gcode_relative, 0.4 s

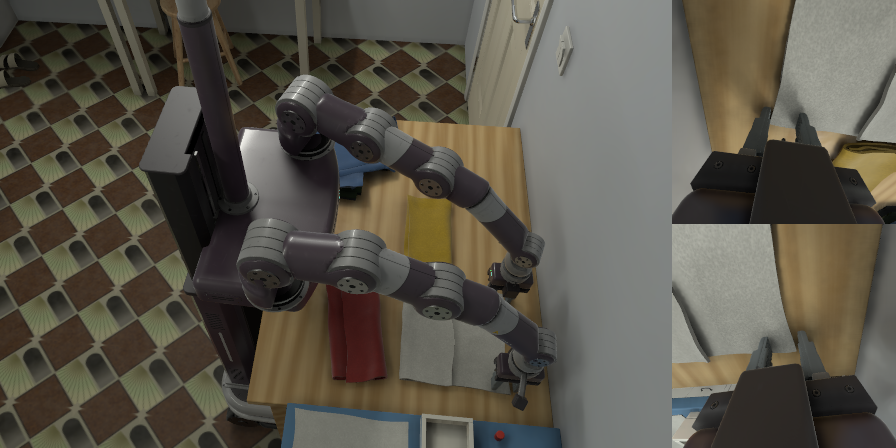R 578 -216 818, -7 0 -100, 100 4 -7, 39. L 566 11 818, -7 -1 -100, -100 -4 7, 38. Base. Camera 262 -719 2140, -8 56 -83, 99 14 -1

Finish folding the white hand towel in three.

T1 G91 G1 X-0.5 Y0.4 Z-2.9
T2 G91 G1 X-0.6 Y0.4 Z-3.1
